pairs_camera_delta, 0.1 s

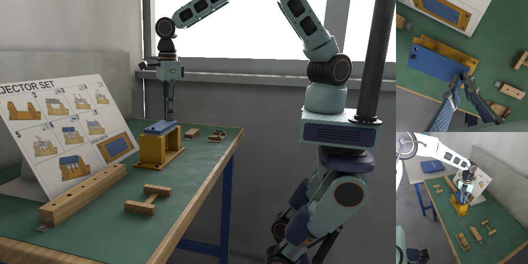R -101 -58 1014, -2 96 27, -38 -26 89, 8. Base. Camera 346, 2 -96 -26

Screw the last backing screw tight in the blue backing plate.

position x=+1 y=+0 z=+1 rotation rx=+0.4 ry=+4.8 rz=+1.5 grip=+15 | base forward=+0 left=+0 turn_left=+0.0
